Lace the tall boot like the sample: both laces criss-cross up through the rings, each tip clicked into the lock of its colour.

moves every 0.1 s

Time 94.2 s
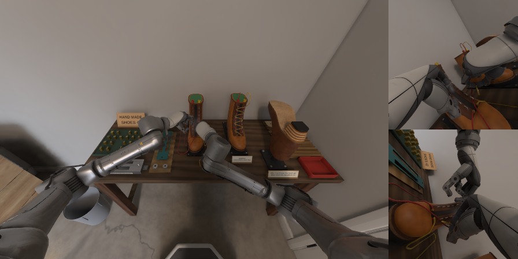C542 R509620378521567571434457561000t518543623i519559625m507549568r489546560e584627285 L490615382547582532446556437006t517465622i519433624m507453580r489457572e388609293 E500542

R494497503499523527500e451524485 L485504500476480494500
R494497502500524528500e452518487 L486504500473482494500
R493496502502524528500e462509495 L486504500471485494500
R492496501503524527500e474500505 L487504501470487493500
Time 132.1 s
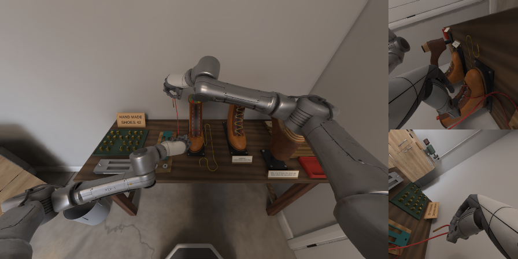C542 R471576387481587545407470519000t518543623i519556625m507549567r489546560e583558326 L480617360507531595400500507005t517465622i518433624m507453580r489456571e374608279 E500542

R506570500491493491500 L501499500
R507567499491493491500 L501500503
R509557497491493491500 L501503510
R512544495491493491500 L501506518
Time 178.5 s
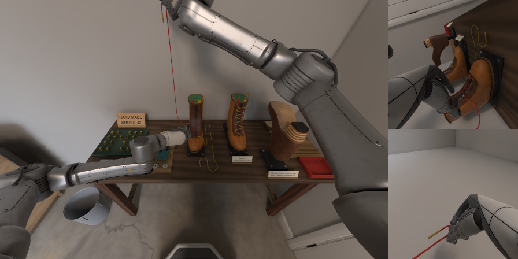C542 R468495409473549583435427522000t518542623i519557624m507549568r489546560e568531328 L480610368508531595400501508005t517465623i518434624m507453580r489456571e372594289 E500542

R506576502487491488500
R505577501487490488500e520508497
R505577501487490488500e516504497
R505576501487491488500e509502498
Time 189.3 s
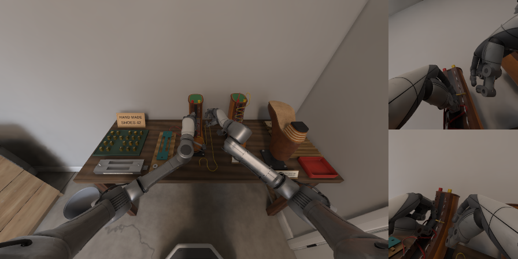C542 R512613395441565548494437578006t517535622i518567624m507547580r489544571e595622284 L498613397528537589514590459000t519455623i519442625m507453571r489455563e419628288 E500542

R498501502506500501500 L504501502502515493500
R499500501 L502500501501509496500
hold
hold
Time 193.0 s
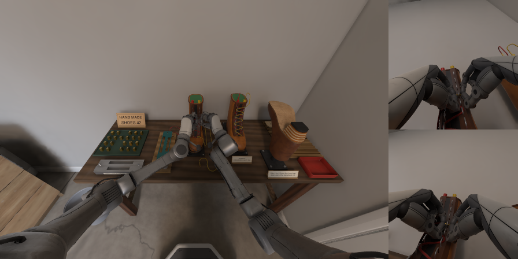C542 R506614398439536571507414550000t518543622i520557623m507548569r489545561e561640271 L499613397542533584514590458000t519455623i519442625m507453571r489455563e413624292 E500542

Rt501507497
Rt501507497i501494497
Lt501495497i501505497m500500501r500500501
Rt501508497 Lt500501498i500499498m500500504r500501504
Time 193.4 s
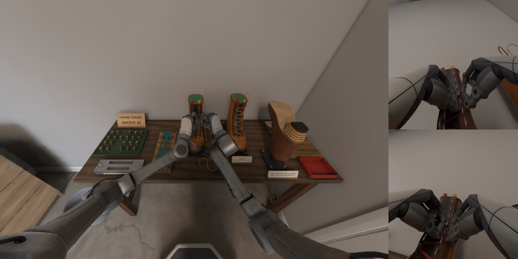C542 R506614398439536571507414550000t518544622i520557623m507548568r489546560e561640271 L499613397542533584514590458000t519455623i519442625m507453571r489455563e413624292 E500542

Rt501508497 Lt499508500i500494499r500502507
Rt501508497 Lt498509500i499492500r500502507
Lt499509500i499493500m499500502r500501505
Rt501506497i501495498 Lt499505499m499500502
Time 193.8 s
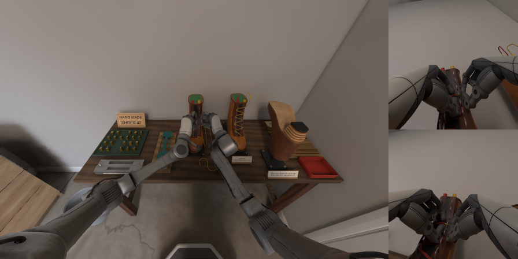C542 R506614398439536571507414550000t519544622i520557624m507548568r489546560e561640271 L499613397542533584514590458002t518462623i519436624m507453575r489457570e413624292 E500542

Ri500496498 Li500499500m500500502
Lm500500502
R501499499m500500501 Lt500502501m500500502
R502499499 Lm500500502
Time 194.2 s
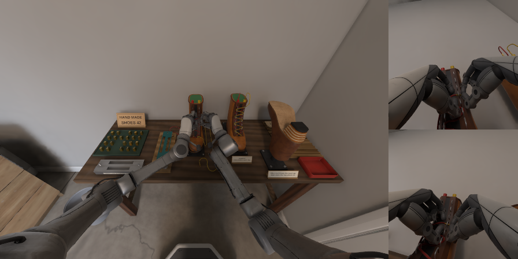C542 R506614398439536571507414550000t519544622i520557624m507548568r489546560e561640271 L499613397542533584514590458005t517464621i519433624m507453577r489457571e413624292 E500542

R505498498500501499500 Lm500500503
R509497496499501499500 Lm500500503
R511497494498501498500 L500499498m500499504
R512497493497501498500 L501499497
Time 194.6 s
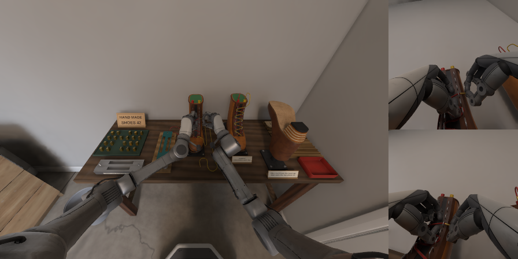C542 R509613397440538571507414551000t519544622i519557624m507548568r489546560e565640270 L499613397542533584514590458005t517465622i519433624m507454580r489457571e413624291 E500542

R513496493497501498500 L500497494m500499501
R514495494497501497500 L500494489500500501500m500500499
R515495494497502496500 L503492486497500504500
R517495494496502496500 L509490486493500508500t500499500
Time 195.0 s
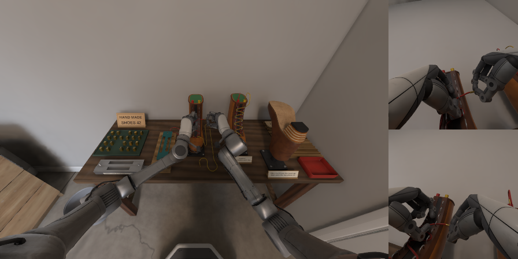C542 R515612394444544570504417556000t518544622i519557624m507548569r489546560e574639269 L500612393541536584511589456007t517466622i519433624m507453581r489457571e413626289 E500542

R518495493494503495500 L516490489491500512500
R519495493493503494500i501495498e536487506 L521492494490500514500e511492515
R516496495494503494500e532486507 L520495497491500512500
R512496497496502496500t501507497i501494497 L515498499494500508500
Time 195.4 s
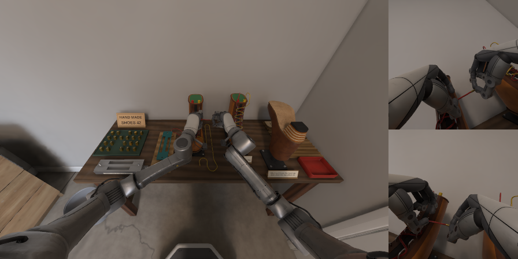C542 R523611392451555568500422563000t518544622i520557624m507548569r489546560e587634271 L507610391534554577496583444006t517465622i519433624m507453580r489457571e416624293 E500542

R506497497497501498500t501508497m500500499 L508499500
R502498498499500499500t501508497
Rt501506497i501495498
R499499499
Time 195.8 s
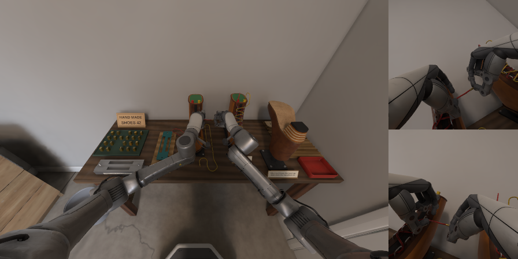C542 R525611392452557567499424565000t518544622i519557624m507548568r489546560e591632271 L509610391532556576494582443006t517465622i519434624m507453580r489457571e418623294 E500542

Rm500500501
hold
L500499499
L501501501501499501500
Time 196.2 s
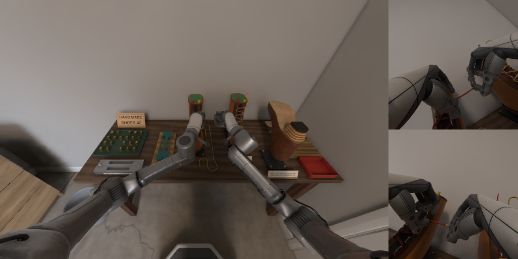C542 R525611392452557567499424565000t518544622i520557624m507548568r489546560e590632271 L509610391532556576494582443006t517465622i519434624m507453580r489457571e418623294 E500542

L503502503
L504504506502499502500
L505505508502498502500
L505505507502498502500
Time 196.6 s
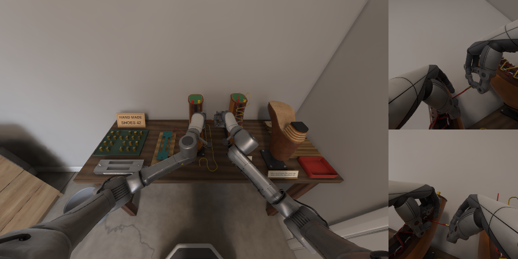C542 R525611392452557567499424565000t518544622i520557624m507548568r489546560e590632271 L510612393529555578493583444006t517465622i519434624m507453580r489457571e421623295 E500542

L503503504
hold
hold
L499499499
Lt501496500i500504500
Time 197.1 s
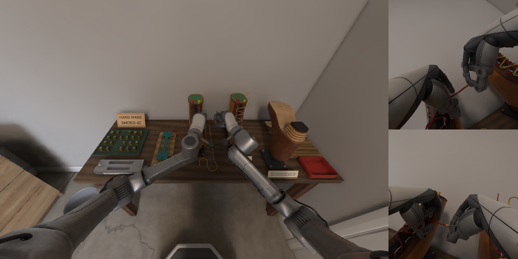C542 R525611392452557567499424565000t518544622i520557624m507548568r489546560e590632271 L512613395528555579492583445006t517465622i519434624m507453580r489457571e423623295 E500542

Lt501495500i500505500
Lt501495500i500505500
Lt501495500i501505500
Lt501495500i501505500
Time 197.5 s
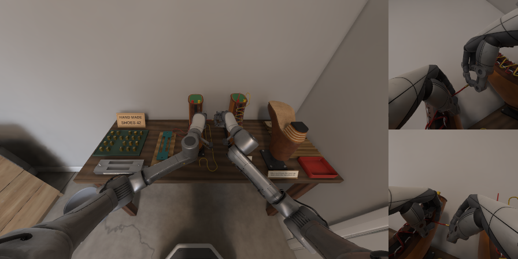C542 R525611392452557567499424565000t518544622i520557624m507548568r489546560e590632271 L512613395528555579492583445000t518460622i519438624m507453580r489457571e423623295 E500542

Lt501495500i501505500
Lt501495500i501506499
Lt501494500
L497499500t500498499i500502499
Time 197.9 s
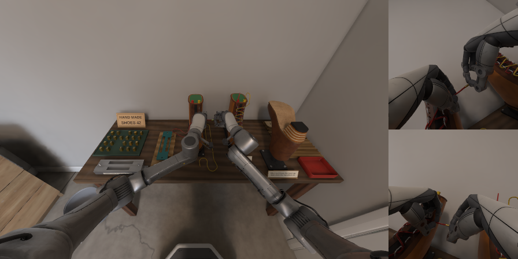C542 R525611392452557567499424565000t518544622i520557624m507548568r489546560e590632271 L512613395528555579492583445000t518457624i520441626m507453580r489457571e423623295 E500542

L494499501t501494498i501506497m500500499r500500499
L494500501t501491496i501510495m500500496r500500497
Ri501494497 Lt501491496
Rt501507497i501493496 Lt501491496m500500496r500500497
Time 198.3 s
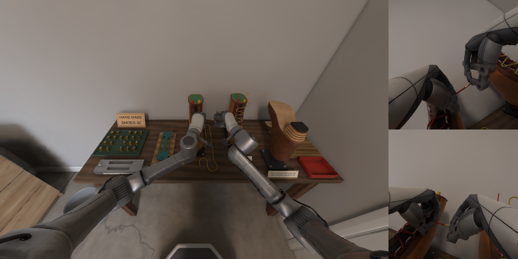C542 R525611392452557567499424565000t519544622i520558624m507548568r489546560e590632271 L510613396528555579492583445000t518457623i519441625m507453577r489457569e422623295 E500542

Rt501509497i501492496m500501499 Lm500500497r500500497
Rt501509496i502491495 Lt501491497m500500497r500500497
Rt501504498i501496498 Lm500500497r500500497
Rt500500499i501500500m500499501 Lm500500497r500499497
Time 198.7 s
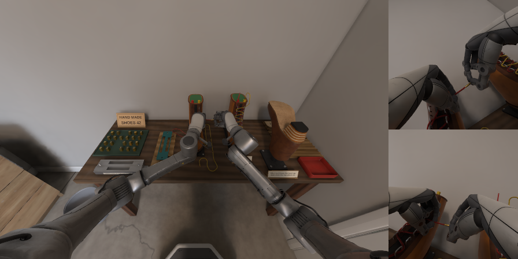C542 R525611392452557567499424565000t519544622i520557624m507549568r489546560e590632271 L510613396528555579492583445000t518457623i519442625m507453574r489457565e422623295 E500542

Rt500499500i500501500 Lm500500497r500499497
Rt500499500 Lm500500497r500499497
Rt499496500i499504500m500499504r500498504 Lm500500497
Rt499493500i499507499m500500506r500497507 Lm500499497r500499498
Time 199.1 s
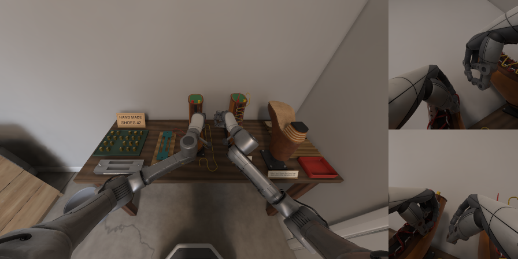C542 R525611392452557567499424565000t518542622i520559624m507548569r489546561e590632271 L510613396528555579492583445000t518457623i519441625m507453570r489456562e422623295 E500542

Rt499493500i499507499m500500507r500498508
Rm500500507r500499506 Lr500498499
Ri499502500m500499506r500500504
hold
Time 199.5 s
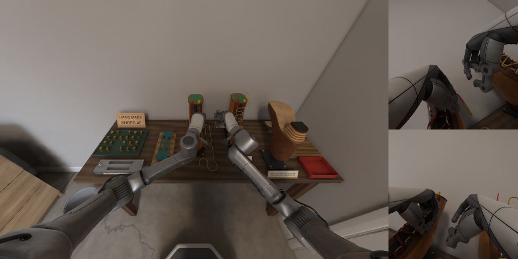C542 R525611392452557567499424565005t517536622i519566623m507547579r489543570e590632271 L510613396528555579492583445000t518457623i519441625m507452568r489454560e422623295 E500542

R501498498 L499498498
R505497496r500500501
R507495494499502494500 L499497496499497504500
R507493492497504486500 L501497493496494510500
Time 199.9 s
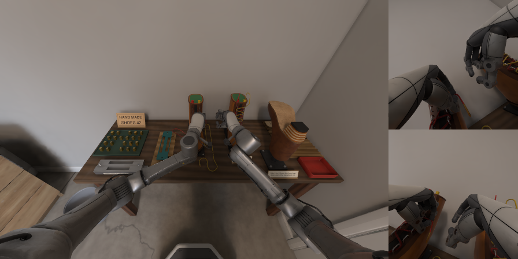C542 R527610390457561567496425566005t517535622i518566624m507546580r489543571e593631271 L510613395523557579491582444000t518457623i519441625m507452568r489454560e422623295 E500542

R503493491498503477500 L502496492492496516500
R497496490501499470500 L502495493490501520500e496480521
R491499489503495468500 L501494495489507521500e487471527
R489500489504491469500 L500494496487512520500e482464528
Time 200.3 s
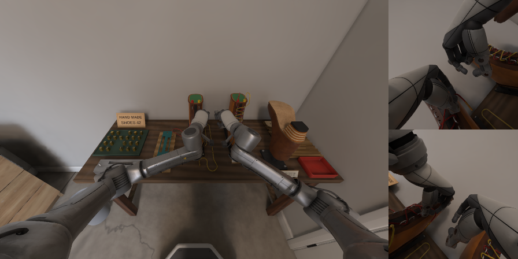C542 R527609386484571568463431563005t517535622i518566624m507546580r489543571e605619279 L510612392508572569466567434000t518457623i519442625m507452568r489454560e420615303 E500542

R490500489504488470500 L499494497486515518500e480458528
R491500489503485472500 L499494498485517516500e478453528
R491501490503483474500 L498494499485520514500e478448527
R490501492503483476500 L498494501484522513500t501491496
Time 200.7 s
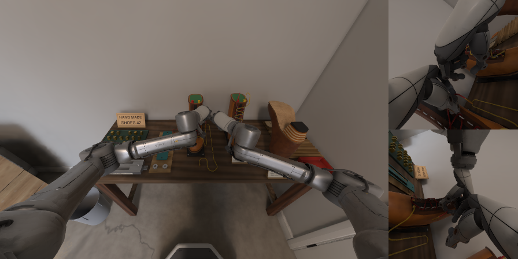C542 R524610382498570571430448549005t517535622i518566624m507546580r489543571e616601288 L510611391505584553439545435000t518457623i519442625m507452568r489454560e411596314 E500542

R488502494505483477500 L497494501485523512500t501491496
R485502497508483478500 L497494501485525512500
R482503499512484479500 L497495501487526511500
R480503499517483480500 L497494502489527509500
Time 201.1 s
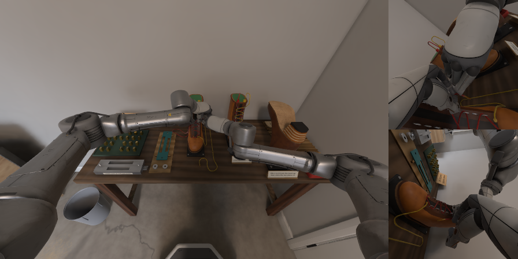C542 R518611382503558582406474521005t517535622i518566624m507546580r489543571e618589295 L509611391503595532410516460000t518457623i519442625m507452568r489454560e407570323 E500542

R481503498520482482500 L497495501490526507500t501491497
R482504497522480483500 L498494501491525505500
R486504498519484486500 L500496500493521505500
R489502500511490489500 L501496499495514506500
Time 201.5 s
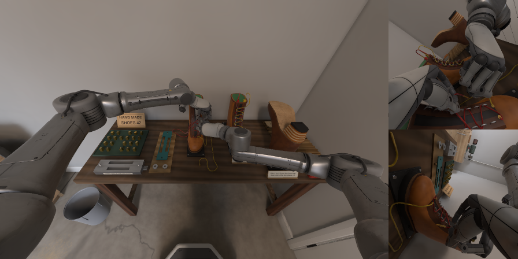C542 R510612382492533594400496493005t517535622i518566624m507546580r489543571e616590296 L508609391503598520401505491000t518457623i519442625m507452568r489454560e411554327 E500542

R493500500505496493500 L501498498496508505500
hold
hold
hold
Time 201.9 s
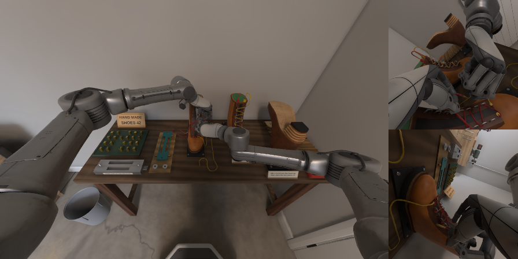C542 R509612382491531595400500491005t517535622i518566624m507546580r489543571e615588298 L508609391501598517400501496000t518457623i519442625m507452568r489454560e415553328 E500542

hold
hold
hold
R499499499
hold
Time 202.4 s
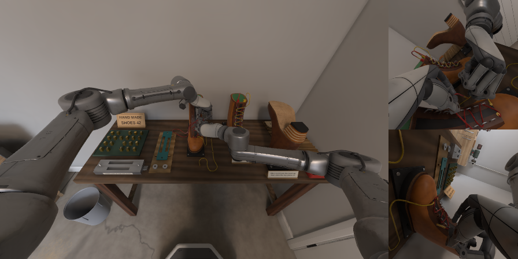C542 R509612382491531595400500491005t517535622i518566624m507546580r489543571e615588298 L508609391501598517400501495000t518457623i519442625m507452568r489454560e415553328 E500542

hold
R498499500
R497502504503499501500
R497505508505499501500
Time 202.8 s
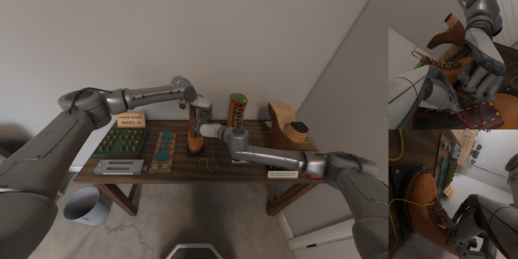C542 R509612383490529595400499490005t517535622i518566624m507546580r489543571e614590298 L508609391501598517400501495000t518457623i519442625m507452568r489454560e415553328 E500542

R499506511505500501500
R498505511504500501500
R498503509
R498501506
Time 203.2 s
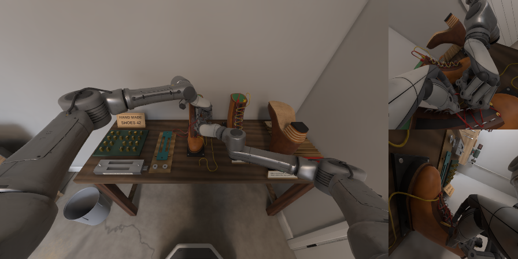C542 R508615388490524597401499490005t517535622i518566624m507546580r489543571e611597296 L508609391501598517400501495000t518457623i519442625m507452568r489454560e415553328 E500542

hold
hold
Rt500501500i500498500
Rt501505500i501495500
hold
